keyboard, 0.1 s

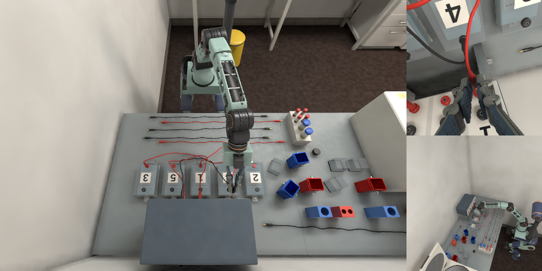R 113 719 130, 0 82 -57, 100 0 0, 10. Base. Camera 889, 0 90 44, 100 0 0

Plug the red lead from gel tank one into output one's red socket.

> x10
